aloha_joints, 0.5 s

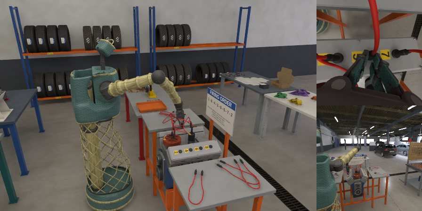R joints 118 36 27 103 -85 -41 -16, 764 -313 83, 16 -7 -98, 94 -30 17, 15. Torso joints 827. Base. Camera -27 -2282 1128, 25 90 -37, 96 -27 -1
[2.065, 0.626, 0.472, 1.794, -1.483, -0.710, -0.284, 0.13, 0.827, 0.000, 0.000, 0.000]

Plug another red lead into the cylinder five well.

[2.035, 0.624, 0.453, 1.773, -1.505, -0.680, -0.283, 0.00, 0.827, 0.000, 0.000, 0.000]
